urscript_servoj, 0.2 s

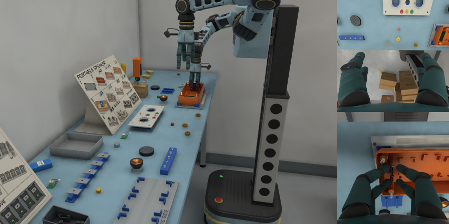R joints 74 51 -108 125 63 -70 -10, 333 -149 58, 1 2 -100, 0 100 2, 11, tips 19 -13 130, 19 14 131, -19 14 131, -19 -13 130. L joints 29 124 -22 134 -61 78 -64, 305 362 313, 0 0 -100, 0 -100 0, 112, tips 19 66 131, 19 -66 131, -19 -66 131, -19 66 131. Torso joints 757. Base. Camera 108 1561 597, 20 -90 -39, -98 -22 -1
servoj([1.2987, 0.8914, -1.8846, 2.1839, 1.0984, -1.2300, -0.1688]) # right
rq_move(230) # right
set_thumb([0.019, -0.013, 0.130]) # right
set_index([0.019, 0.014, 0.131]) # right
set_middle([-0.019, 0.014, 0.131]) # right
set_ring([-0.019, -0.013, 0.130]) # right
servoj([0.5137, 2.1619, -0.3840, 2.3412, -1.0613, 1.3639, -1.1178]) # left
rq_move(0) # left
set_thumb([0.019, 0.066, 0.131]) # left
set_index([0.019, -0.066, 0.131]) # left
set_middle([-0.019, -0.066, 0.131]) # left
set_ring([-0.019, 0.066, 0.131]) # left
set_torso([0.757])
set_base([0.000, 0.000, 0.0000])

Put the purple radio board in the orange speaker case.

servoj([1.3118, 0.9067, -1.8767, 2.1981, 1.1145, -1.2401, -0.1768]) # right
rq_move(212) # right
set_thumb([0.019, -0.021, 0.131]) # right
set_index([0.019, 0.015, 0.131]) # right
set_middle([-0.019, 0.016, 0.131]) # right
set_ring([-0.019, -0.018, 0.131]) # right
servoj([0.5113, 2.1611, -0.3790, 2.3423, -1.0606, 1.3650, -1.1142]) # left
set_base([0.000, 0.000, 0.0001])
